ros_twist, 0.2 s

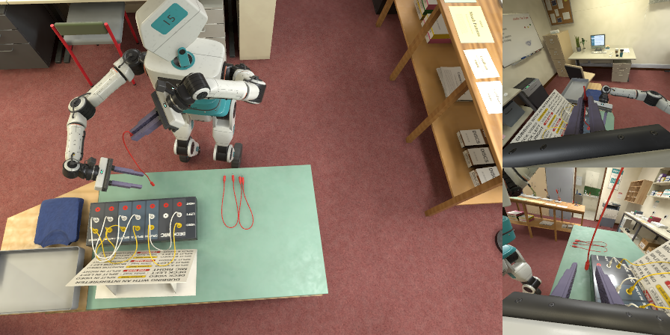R 568 -103 180, -11 89 -44, 99 14 3, 45. L 540 -8 576, 47 -73 -50, -84 -54 0, 11. Base. Camera 962 401 1507, -37 -3 -93, -15 99 2

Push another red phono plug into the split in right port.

right_twist: {linear: {x: 0.016, y: 0.029, z: -0.014}, angular: {x: 0.00, y: 0.00, z: 0.00}}
right_gripper: {position: 0.045}
left_twist: {linear: {x: 0.000, y: 0.000, z: 0.000}, angular: {x: 0.00, y: 0.00, z: 0.00}}
left_gripper: {position: 0.000}
cmd_vel: {linear: {x: 0.000, y: 0.000}, angular: {z: 0.00}}
